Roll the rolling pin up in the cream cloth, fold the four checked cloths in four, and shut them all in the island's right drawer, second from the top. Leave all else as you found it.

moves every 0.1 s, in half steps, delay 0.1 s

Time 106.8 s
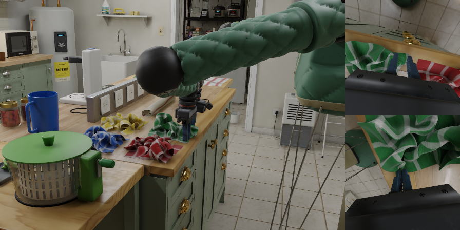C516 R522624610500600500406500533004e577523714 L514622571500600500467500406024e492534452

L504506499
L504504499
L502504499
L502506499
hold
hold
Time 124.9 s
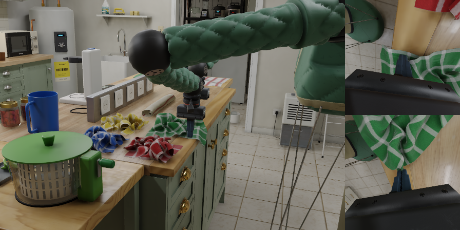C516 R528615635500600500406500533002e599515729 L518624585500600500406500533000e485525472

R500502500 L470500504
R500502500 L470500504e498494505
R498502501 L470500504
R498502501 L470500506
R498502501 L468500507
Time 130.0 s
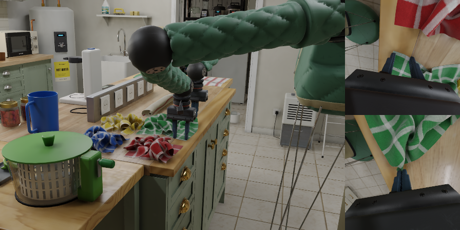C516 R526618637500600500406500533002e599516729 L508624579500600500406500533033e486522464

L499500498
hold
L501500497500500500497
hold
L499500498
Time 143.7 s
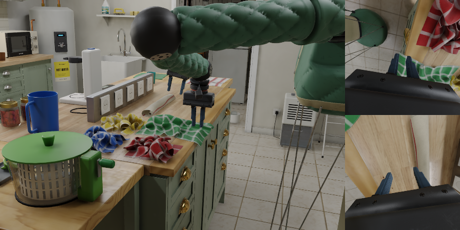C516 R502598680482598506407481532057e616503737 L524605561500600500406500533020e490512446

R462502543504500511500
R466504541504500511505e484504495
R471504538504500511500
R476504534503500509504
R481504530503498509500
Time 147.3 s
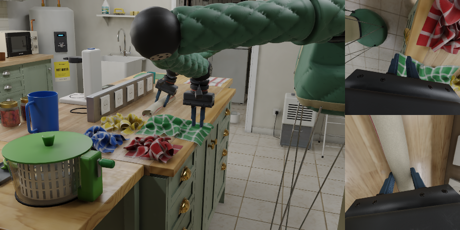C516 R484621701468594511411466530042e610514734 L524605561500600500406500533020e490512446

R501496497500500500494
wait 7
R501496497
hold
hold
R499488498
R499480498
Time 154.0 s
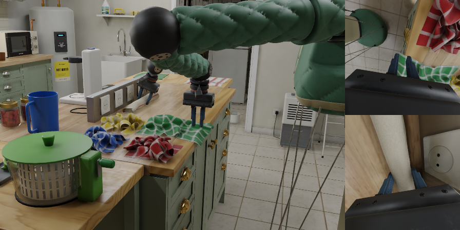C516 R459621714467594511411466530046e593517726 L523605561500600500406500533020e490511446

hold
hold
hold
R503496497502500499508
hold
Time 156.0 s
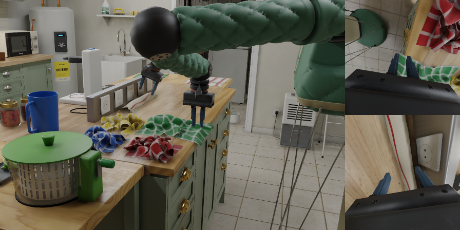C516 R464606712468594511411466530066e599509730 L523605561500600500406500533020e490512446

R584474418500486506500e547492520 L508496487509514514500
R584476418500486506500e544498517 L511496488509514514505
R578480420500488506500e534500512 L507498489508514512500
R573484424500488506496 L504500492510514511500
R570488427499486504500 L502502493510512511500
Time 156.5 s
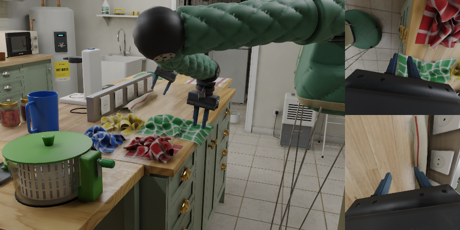C516 R483601694461592508410460520061e614506736 L525604559490599508411487543025e492512441

R570490427499486504500 L504502492509512514504
R570488432500486506500 L506500494509514514500
R568488434500486506495e528502507 L506498494508514512500
R566488435500486506500e523502505 L506500494508512512500
R563490436500486506500e520506504 L507500496509512514504
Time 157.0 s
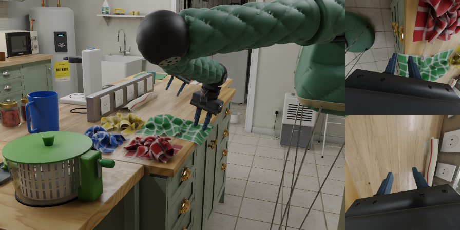C516 R503598674455589502411454507052e628507739 L526605558480596519420473553029e495514435

R561492439500486506500e520508504 L505502496511514513500
R559494444500488506495e518510502 L505502496510514511500
R557494444500486506500e518510502 L505502496508514512500
R556494447500486506500e518508502 L506500498509514514503
R555496451500486506500e518506502 L508502497509512514500
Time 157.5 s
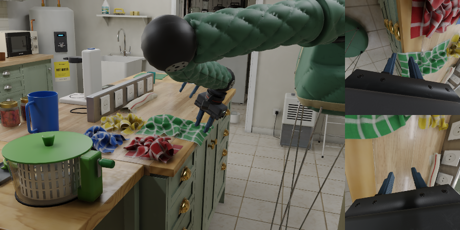C516 R518597659449586497414449496047e636509741 L527606557472591530431459560036e497517430

R553496452500486506496 L508502497508512512500
R550496455500488506500 L506502498508514512500
R549496458500488506497 L506502498511514513504
R548496462500486506500 L506502498511514513500
R545498464500486506500 L506502500511512513500
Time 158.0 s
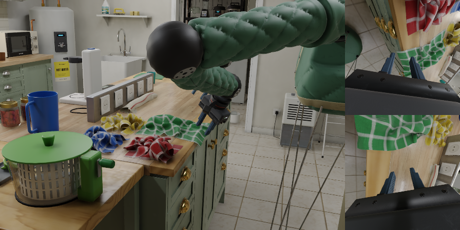C516 R532596648445583490418444486040e644511741 L528607558466584541444447563040e501520425

R541502467497492516500 L504504501516508516500
R538506468496498525500 L503506503521502518500
R536512469493500530500 L504510505524500519500
R535520471492500532503 L504514505525500519503e527548480
R533532472492500532500 L504518507526500521500
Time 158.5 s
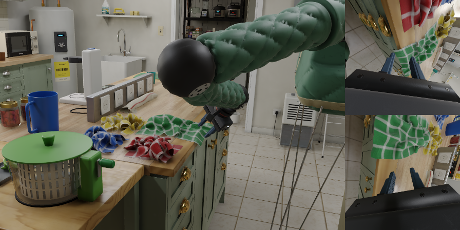C516 R542598640431571485431429485040e654519741 L529609559456571555456429555040e508531418

R531540474494500532500 L504522507526500521500
R530546475494500532500e516552490 L507526508526500521500
R528548478494500532500 L505528509526500521500
R527552480494498532500 L508528510526500521500
R528556482495498534500 L508530510526500521500
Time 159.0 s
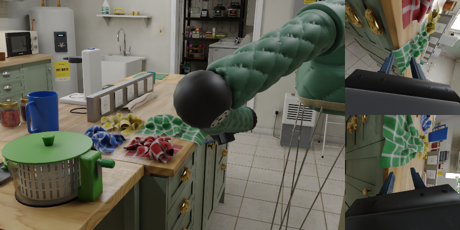C516 R549609635416550482451414489043e660530739 L530615561446550568469413539043e514544415

R524556483494500532503 L508528510524500521503e520554510
R523554486493500530500 L505528509524500519500e515548514
R514532491496500520500 L504516505515500512500
L503506501506500504500
R501496497
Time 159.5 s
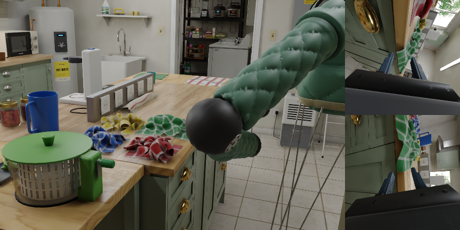C516 R554623631406526479475403494046e662545735 L531622564440526575484403520046e520557417

hold
R501496497
hold
hold
R490500497 L494500506
R479504494 L488504515
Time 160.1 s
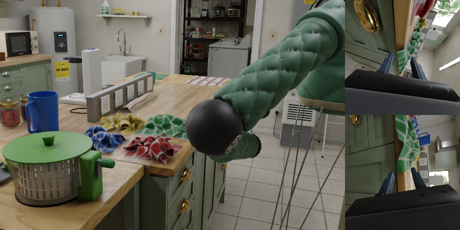C516 R554623631406526479475403494046e663545735 L531623564440526576484403520046e520557417

R475506494 L483506518
R475504494 L483508518
R477504493e472510497 L482506517
R477504493e470508498 L485506518
R477506493 L485506518
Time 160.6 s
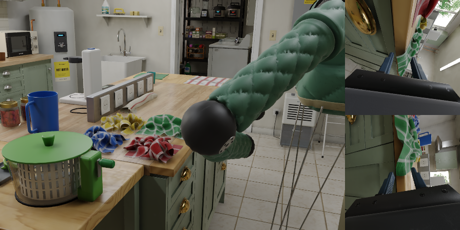C516 R547625630406526479475403494046e657548734 L526625569440526576484403520046e518559421

R477504495500500500491 L486506515500500500491
R486500496 L492502509
R497496497500500500483 L499498503500500500483
L503494497
R505494496500500500492 L503494497500500500491
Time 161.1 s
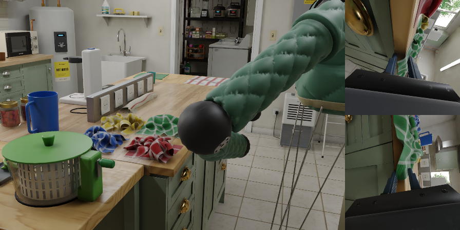C516 R543626629406526479475403494029e654549733 L524626572440526576484403520029e516560424

L503494497
R503494497500500500491 L501496497500500500492
L501496497
R502496499500500500495 L503496497500500500495
R502496499 L503494497
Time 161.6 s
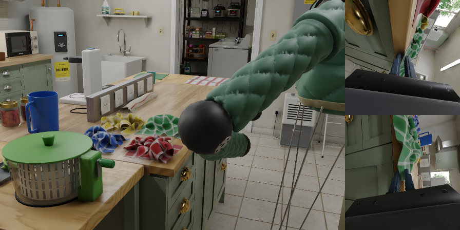C516 R544625629406526479475403494004e654549733 L524625572440526576484403520006e516560424

R504496499 L503498497e493496504
R503496497500500500495 L503498497500500500495e494496506
hold
hold
hold
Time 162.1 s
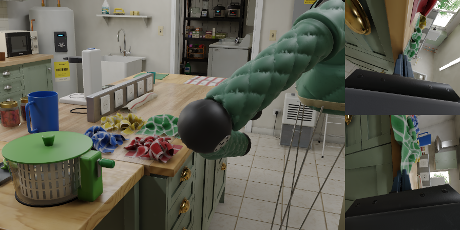C516 R544624629405525479476403495002e654549733 L524624572439525576485403519002e516559424

R504490499490500491500 L502494495502498487500
R508480499479502482500 L504482492505498473500
R508468499474504479500 L504470492507498466500
R506464500475504481500 L503462497508498468500
R503458501480502477500 L501458497502498470500e484458491
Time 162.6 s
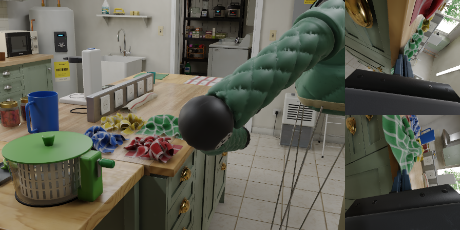C516 R545619629409534476463408511002e657543735 L525619571444534576464408514002e516554420

R499456504485498475500 L499454498495500472500e475446496
R495448504489498474500 L494448502492502471500e472436499
R492442507488498472500 L491444503492502471500e470428500
R490440508488498472500 L489440504492502471500e468422500
R486436509488496472500 L487436505492504471500e469416502
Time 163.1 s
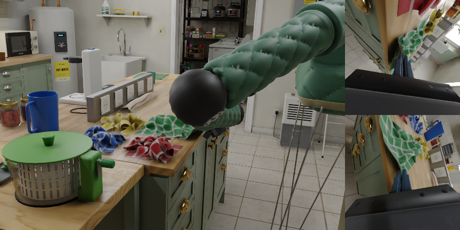C516 R544607631418549471444419520002e658532739 L523607572454549574444419519002e511542418

R486434509488496472500e493446511 L484434503492504471500e472408503
R484432510488498472500e498456507 L482432504493502473500
R486434509488498472500e498464505 L482434504491502474500
R486436507489498474500e489464506 L485436505491502474500
R486438507489500474500e480462505 L483436506491502474500
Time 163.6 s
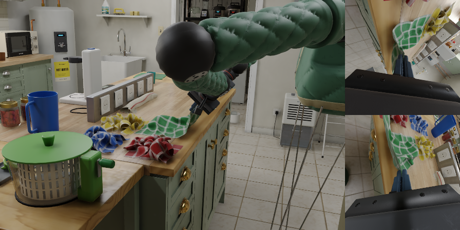C516 R539589634434565463425439526002e659516742 L518589574472565571425439526002e504514419

R484434510491500474500 L481434506491502474500
R480432509490500472500 L479434507491500474500
R478434510490500472500 L477434508490500472500
R478432510491500474500 L478432510490500472500
R482432508491500474500 L480432511491500474500
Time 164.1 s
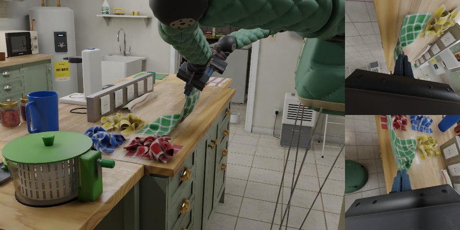C516 R533572638451576457413461531002e654506742 L512572577490575565413462531002e501487424

R484432508491500474500 L482432510489500474500
R486432507491500474500 L486432509489500474500e500406536
R489432506492500475500 L490432508492500475500e503430527
R494434506493500479500 L494436506495500479500e503460516
R495434504494500483500e474476498 L498436505494500481500e500488506
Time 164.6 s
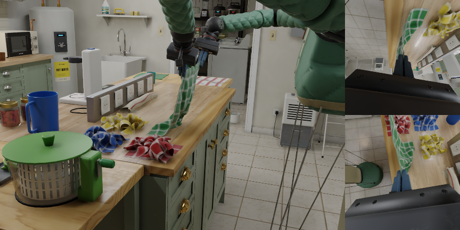C516 R529556641467581451407482533002e649500742 L508556579505581559407482533002e502468429

R496434506494500483500e474476498 L498434505494500481500e498490507
R498434505494500481500e472480497 L500434506494500481500
R498436507494500481500e474482498 L501436508494500483500
R501456504495500487500 L504458505495500487500
L503482501
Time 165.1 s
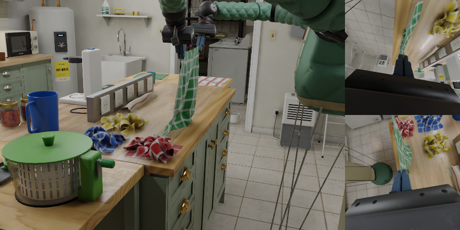C516 R528540643481582446406499533002e645493742 L507540582518582554406499533002e503462430

hold
hold
hold
hold
hold
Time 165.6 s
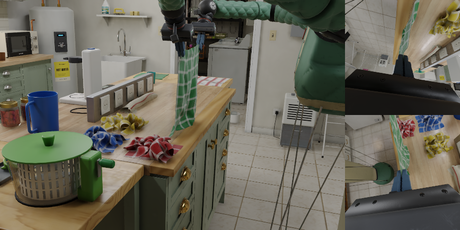C516 R528540643481582446406500533002e645494742 L507539582519582554406500533002e503462430

hold
hold
hold
R503496497
hold
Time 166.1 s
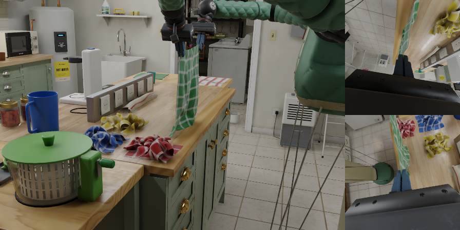C516 R528540643481582446406500533002e645494742 L507540582519582554406500533002e503462430

hold
hold
hold
hold
hold
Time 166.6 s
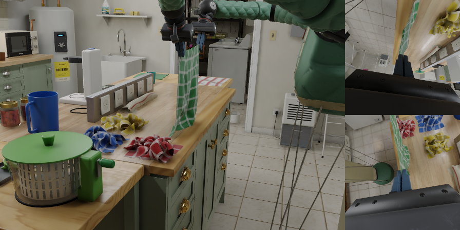C516 R528540643481582446406500533002e645494742 L507539582519582554406500533002e503462430

hold
hold
hold
hold
hold
R491476492504500499500 L491474492496500501500
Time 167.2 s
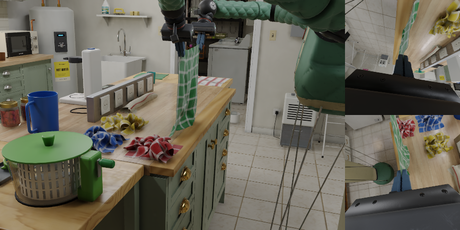C516 R528540643481582446406500533002e645494742 L507540582519582554406500533002e503462430

R479454488509500497500 L479452488492500503500
R472442486511500496500 L472444486489500504500e504472511
R473446488511500496500 L475448488489500504500e503470514
R485466493 L485466493
L497484497
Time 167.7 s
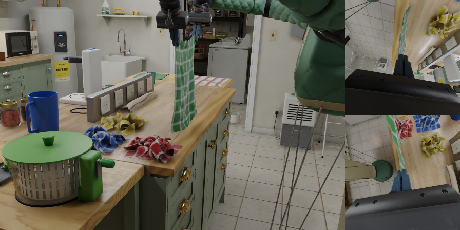C516 R522529641483587453406500533002e635488740 L501528580517586548406500533002e505456430

hold
hold
R503496497
hold
R501496496
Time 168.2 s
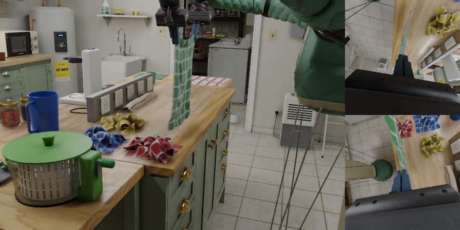C516 R523528641483586453406500533002e635488740 L501528580517586548406500533002e505456430

hold
hold
hold
R503496497
B500499500
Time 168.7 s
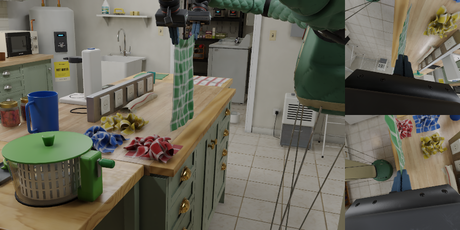C516 R522528641483587453406500533002e635488740 L501528580517586548406500533002e505456430

B500496500
R501496497 B499492500
B498488500
B498484500
B498479500
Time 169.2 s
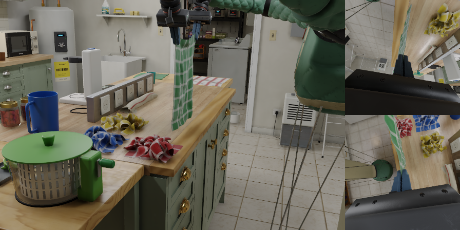C516 R524528644483587453406500533002e636488743 L503528583517586548406500533002e506456433

B497475500
B497472500
B497467500
B496464500
B495461500
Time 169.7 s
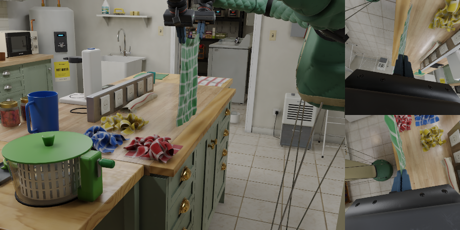C516 R530528657483587453406500533002e642488755 L509528597517586548406500533002e512456445

B495457500
B495455500
B495451500
B495448500
B494446500
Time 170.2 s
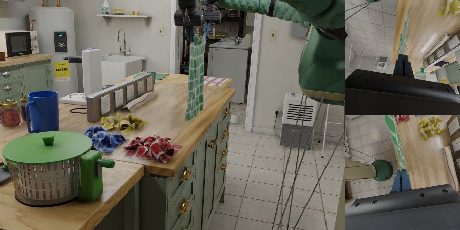C516 R542528681483587453406500533002e654488781 L520528620517586548406500533002e524456471

B494444500
B494443500
B494440500
B493439500
B493440501
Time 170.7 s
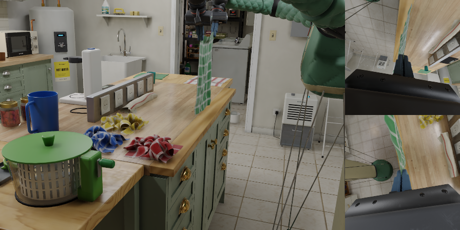C516 R553528707483587453406500533002e664488803 L532528646517586548406500533002e534456493

B493440500
B493439500
B494440500
B494440500
B493441500
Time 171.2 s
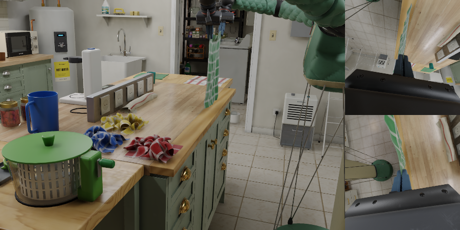C516 R567528736483586453406500533002e678488833 L546528675516586548406500533002e548456522

B493441500
B494442500
B494443500
B494445500
B494448501
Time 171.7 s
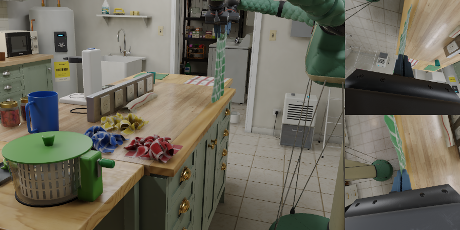C516 R580528764483587453406500533002e691488861 L559528703517586548406500533002e562456550

B495451500
L499498492500500500500 B495452500
B495455500
B495459500
B496462500
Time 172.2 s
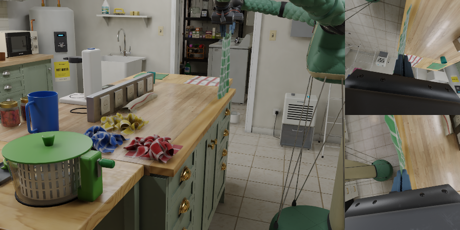C516 R591528788483586453406500533002e703487888 L570528728516587547406500533002e575456577

B496466500
B497469500
B497473500
B498477501
B498482500
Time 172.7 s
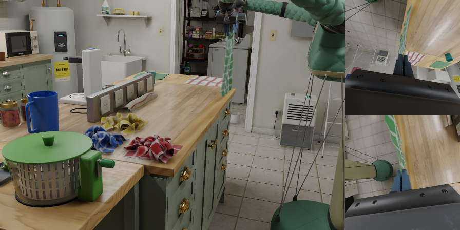C516 R598528802483586453406500533002e709487900 L577528741516587547406500533002e580456589

B498486500
B499490500
B500494500
hold
hold
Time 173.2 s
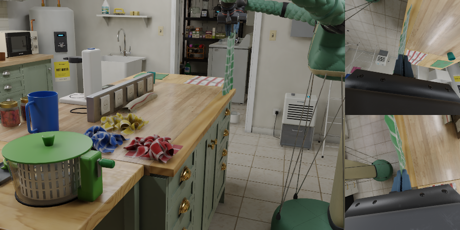C516 R600528807483586453406500533002e711487906 L579528746516587547406500533002e583456595

hold
hold
hold
hold
hold
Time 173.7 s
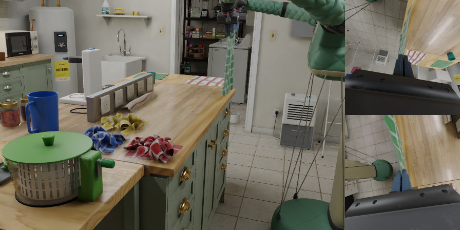C516 R600528807483587453406500533002e712488907 L579528746516586548406500533002e583456596

hold
L501498496
hold
hold
hold
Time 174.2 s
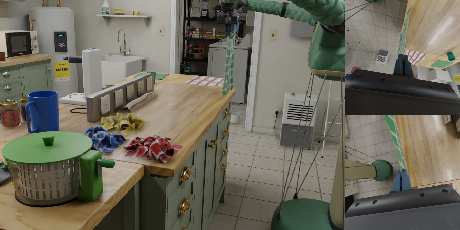C516 R600528807483587453406500533002e712488906 L579528746516586547406500533002e583456596

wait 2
R501498491500502500500 L496498495500502500500
R495498468500512500500 L466498482500512500500
R488496441502524499500 L432498466500524500500
R485496425501530497500 L412498458500530500500e485546499
R484496421501532497500 L412498458498532501500e484534508
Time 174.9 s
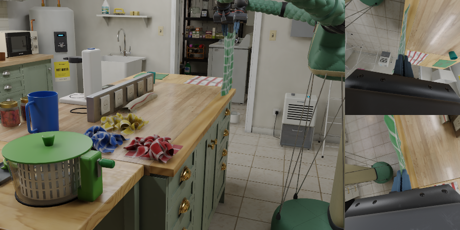C516 R599528801479587455409500541002e708486906 L572528743520587546409500541002e582461594

R486498427500532500500 L418498463498532501500e480530517
R488498432500530500500 L426498468499530503500e479526524
R490496432500530500500 L429496471499530503500e478522529
R490496434502532499500 L434496474499530503500e476518536
R488498434502532499500 L437498477498532501500e474520541
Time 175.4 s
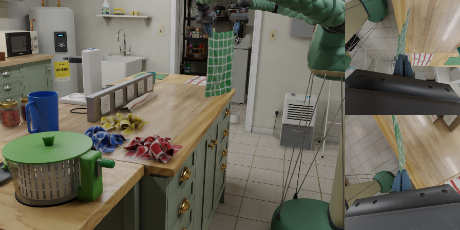C516 R594528782469587463424500564002e692480901 L550528734531587538424500565002e579467595

R486496433500532500500 L439498481499532503500e472516548
R484498436499530498500 L444498485499530503500e472514549
R486498435499530498500 L450498490499530503500e472514554
R487496437502532499500 L460496495497530503500e473508558
R488496439502532499500e417470444 L466496499497530503500e474508560
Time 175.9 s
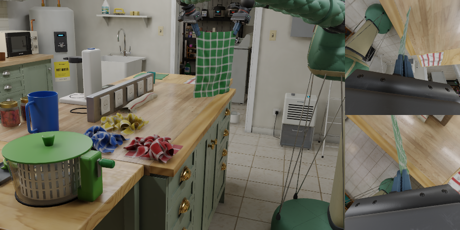C516 R590528765461588473445501583002e671471890 L534528729540588527445500584002e574470604

R487496437500532500500e416472438 L470496506499530503500e473510564
R486498435499530498500e416480433 L473498509499530503500e473512564
R483498432499530498500e414482428 L474498511499530503500e474512568
R482498428499530498500 L475498513501532502500e476508567
R483498425500532500500 L477498512501532502500
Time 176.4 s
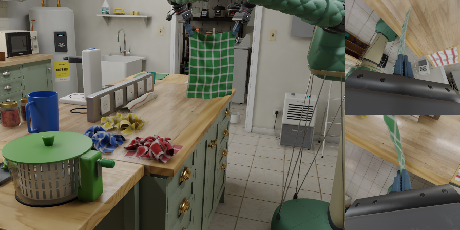C516 R585529748456589486470501595002e650463873 L524528730544589514470500595002e570471615

R483498425500532500500 L479500513499530504500
R484498429499530498500 L479500513499530504500
R483500432499530498500e434490412 L482498515499532503500
R486500439499530498500 L484498516499530503500
R490500444499530498500 L487500517499530503500
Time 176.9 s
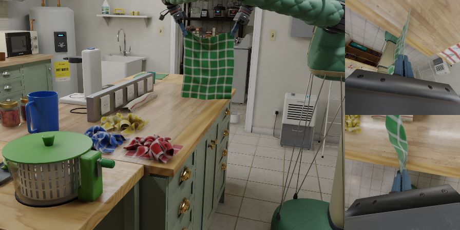C516 R579529728456590498498501600002e631457850 L517529733544590501498499600002e566472627

R490500453499530498500 L491500516499530503500e487508561
R491502461500530500500 L494502513499530503500e490506556
R495502474500532500500 L498500513501532504500e490506552
R502502487499528498500 L503502514501530504500
R505504503497518499500 L506504519499518503500
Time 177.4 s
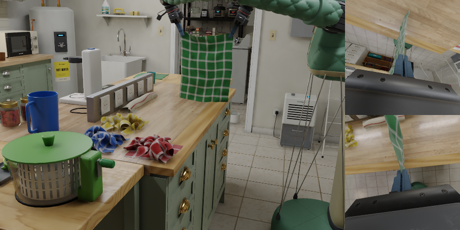C516 R576530717458590511526501597002e620454832 L514530737541590489526500597002e564471637

R510512516 L512512528494506502500
R516520535496502501500 L516520541
R521526548494500502500e517530549 L519526550496500501500
R522534558494500502500e523532562 L524534557494500502500e490522569
R526538563496500501500 L525536561e491522573
